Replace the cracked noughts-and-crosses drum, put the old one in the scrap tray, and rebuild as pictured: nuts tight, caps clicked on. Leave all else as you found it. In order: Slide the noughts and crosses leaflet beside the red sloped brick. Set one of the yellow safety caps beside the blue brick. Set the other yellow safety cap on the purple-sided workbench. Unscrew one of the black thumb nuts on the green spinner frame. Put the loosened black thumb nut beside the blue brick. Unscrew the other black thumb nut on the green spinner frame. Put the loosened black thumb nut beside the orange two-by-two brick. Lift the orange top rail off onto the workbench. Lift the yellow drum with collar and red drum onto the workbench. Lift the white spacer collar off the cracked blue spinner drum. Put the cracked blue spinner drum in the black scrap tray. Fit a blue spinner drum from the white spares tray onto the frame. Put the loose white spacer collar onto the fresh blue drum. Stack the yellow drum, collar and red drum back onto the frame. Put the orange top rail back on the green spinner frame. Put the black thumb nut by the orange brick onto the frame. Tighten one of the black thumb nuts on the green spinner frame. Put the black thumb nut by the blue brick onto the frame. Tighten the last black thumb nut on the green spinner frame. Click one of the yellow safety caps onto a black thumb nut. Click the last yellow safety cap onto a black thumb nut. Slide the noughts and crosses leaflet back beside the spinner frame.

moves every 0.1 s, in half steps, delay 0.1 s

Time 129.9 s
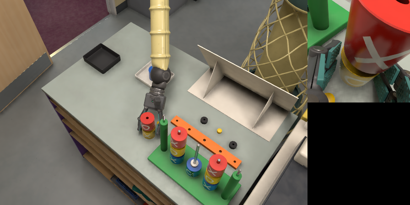C555 R485754394478561424404499527066e507631519

hold
hold
R506494515
R510486535
R516474552
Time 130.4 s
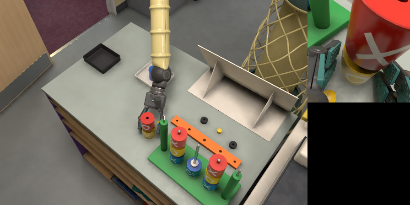C555 R486753396478561424404499527066e507630519

R520464561501502498478
R524436556501504498500e487438554
R530412545501506498500
R532400534501510498500
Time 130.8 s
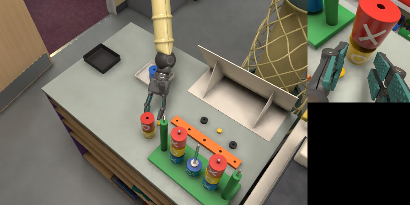C555 R491742408476562425405500530044e504620530

R533396522503512500500
R543404502503512500500
R558414478503514500500e536398454
R574432452504516498500e549414416
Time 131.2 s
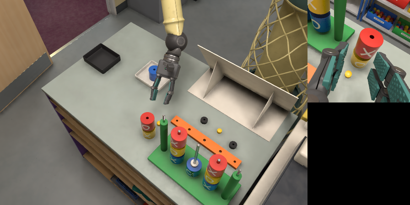C555 R499721411471562427407500538044e506597532

R584452430504516498500e560428386
R590470414503516500500e570448368
R591484406503516500500e575468365
R588494404503514500500e579482370
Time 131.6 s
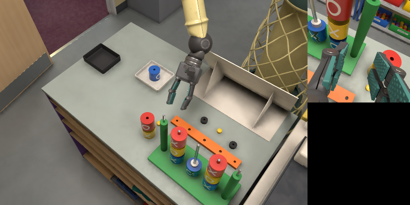C555 R516712396463564433412500548044e518582510

R583502403503514500500e582492376
R576512399503514500500e585506378
R568520396503514500500e587518385
R546532400501514498500
